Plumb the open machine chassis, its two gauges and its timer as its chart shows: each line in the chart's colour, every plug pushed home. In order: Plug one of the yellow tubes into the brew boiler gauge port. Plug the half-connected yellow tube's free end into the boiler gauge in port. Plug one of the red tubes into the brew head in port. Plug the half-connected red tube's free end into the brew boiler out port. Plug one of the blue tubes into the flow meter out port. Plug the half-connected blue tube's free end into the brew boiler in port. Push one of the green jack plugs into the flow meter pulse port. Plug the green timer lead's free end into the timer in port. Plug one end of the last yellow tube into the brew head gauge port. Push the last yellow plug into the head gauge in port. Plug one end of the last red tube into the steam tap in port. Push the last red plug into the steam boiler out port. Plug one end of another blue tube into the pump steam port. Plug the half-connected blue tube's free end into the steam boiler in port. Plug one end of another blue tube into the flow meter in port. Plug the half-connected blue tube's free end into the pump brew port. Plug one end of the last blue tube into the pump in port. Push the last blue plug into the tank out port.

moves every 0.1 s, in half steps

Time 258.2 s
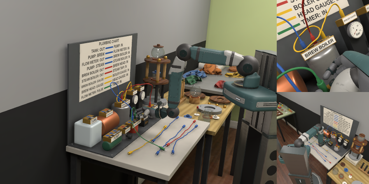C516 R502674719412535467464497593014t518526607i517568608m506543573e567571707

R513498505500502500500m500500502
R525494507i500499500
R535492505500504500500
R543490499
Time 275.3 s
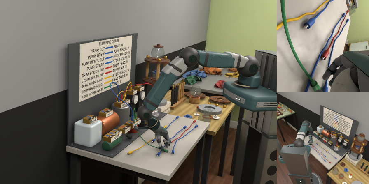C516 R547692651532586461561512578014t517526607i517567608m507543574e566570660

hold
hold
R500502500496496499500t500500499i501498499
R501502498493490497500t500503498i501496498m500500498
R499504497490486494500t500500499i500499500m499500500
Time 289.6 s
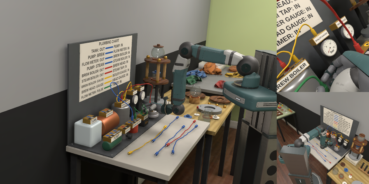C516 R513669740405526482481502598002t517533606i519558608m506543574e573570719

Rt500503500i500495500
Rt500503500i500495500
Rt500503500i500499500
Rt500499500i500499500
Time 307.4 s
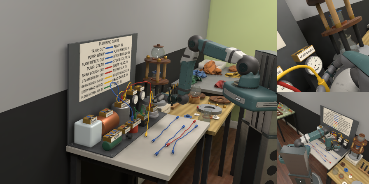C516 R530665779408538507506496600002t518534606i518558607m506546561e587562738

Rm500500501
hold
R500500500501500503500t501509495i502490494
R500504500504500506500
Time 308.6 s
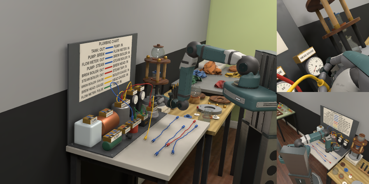C516 R530667779404528510507489599000t515535605i523556608m506546562e586571739

Rt506511494i497488491
hold
hold
hold
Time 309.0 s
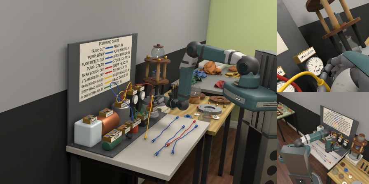C516 R530667779404528510507489599001t516535605i522557608m506546562e586571739

hold
hold
Rt505512494i499487491
hold
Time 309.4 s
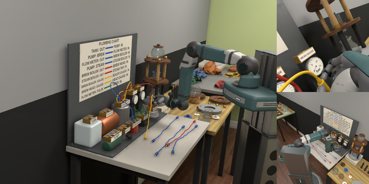C516 R530667779404528510507489599002t517535606i520557608m506546562e586571739

hold
Rt504512494i501488492
hold
hold
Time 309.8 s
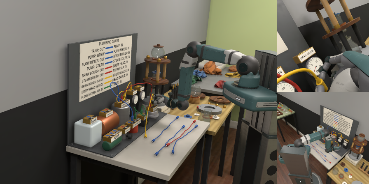C516 R530667779404528510507489599002t519534606i526555607m506546562e586571739

Ri496487491
hold
hold
Rt503513493i500487492
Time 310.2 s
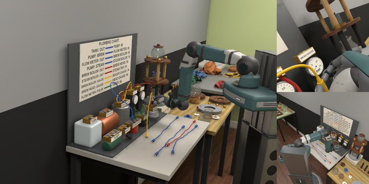C516 R530667779404528510507489599002t521534606i520556607m506546562e586571739

R500500500499500502500i501488493
R500500500500500506500
R500502500503502514500
R500502500505502521500i499487492
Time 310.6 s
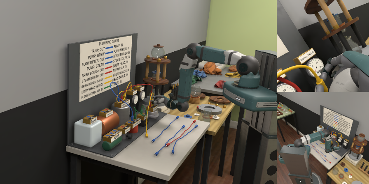C516 R530667779403521510508489599002t521534606i523556607m506546562e586573739

R500504500503500527500
R499502502504500529500
R499502502505500527500
R499502502504500523500i501488493
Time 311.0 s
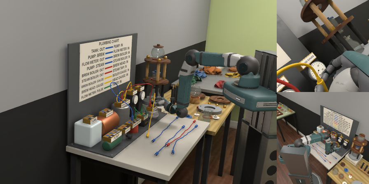C516 R529667779401502511510488599002t521534606i520557607m506546562e585583739

R499502502502500518500
R499500502501500513500
R500500500502500507500
hold
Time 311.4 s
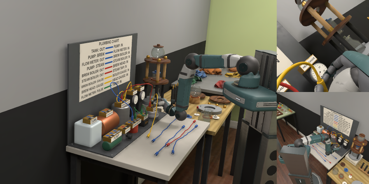C516 R529667779401494510511487599002t521534606i519556607m506546562e586589739

hold
hold
R502500501500500496500
R502500501502502488500
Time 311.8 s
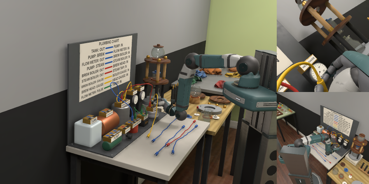C516 R529667779401496511511487599002t521534606i519556607m506546562e586588739

R503498499505502481500
R503498499506502472500t499513494i502489494
R503498499506502468500
R502496501507500466500
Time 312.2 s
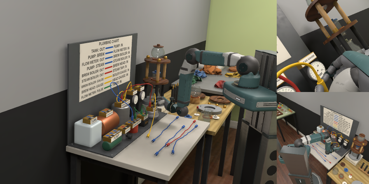C516 R530667779402515512509481598002t520534607i519557607m506546562e586581739

R502498501507500471500
R501498498505500476500
R501500498502498484500
R500498500502500490500
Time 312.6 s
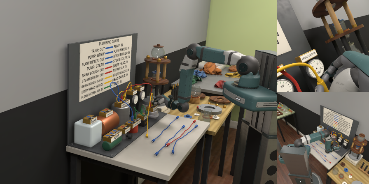C516 R531668779405530512506477597002t520534607i519557608m506546562e586574739

R500500500502500494500
hold
hold
hold
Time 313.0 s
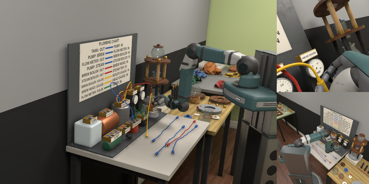C516 R531668779406531513505476597002t520534607i519557608m506546562e586573739

hold
R498500499496500505500t500513493i502488492
R498500499493500508500
R498502499491500507500
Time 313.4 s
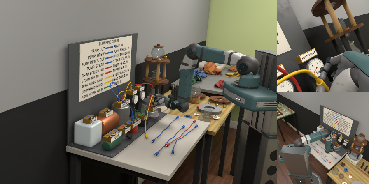C516 R530668779405528512506479598001t517534606i525556607m506546562e586574739

R500504500494500504500
R500506500496500500500t504512494i496488492
R501508498499500497500
R501510498500500496500
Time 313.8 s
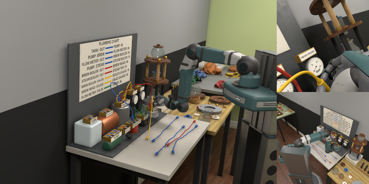C516 R530669779405528511506481598002t518535606i520557608m506546562e586574739

R501514496498500493500t504515493i501484489
R501514498t503517491i503482487
Rt502519489i504480484
Rt502521487i505478482
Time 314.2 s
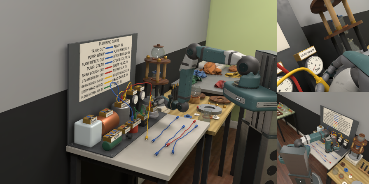C516 R530669779405530511506481598001t522536605i519557608m506546562e586574739

Rt501523486i506476481
R501508498t500525485i506476481
hold
hold
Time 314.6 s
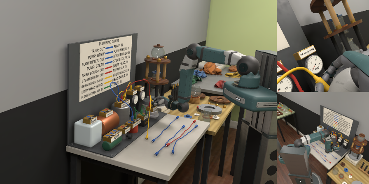C516 R530670779405531511505482598000t522536605i519557607m506546562e586574739

hold
hold
hold
hold
